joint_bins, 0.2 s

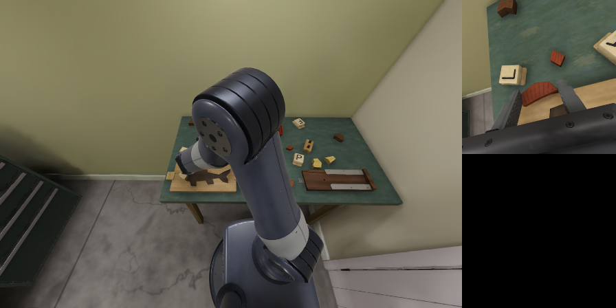R joints -50 35 107 -77 24 -58, 433 307 70, 62 11 -78, 1 -99 -14, 56. Torso joints 517. Base. Camera 13 154 673, 58 -1 -81, -1 -100 0

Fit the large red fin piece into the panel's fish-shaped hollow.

108 137 124 152 173 149 99 128 128 128 128
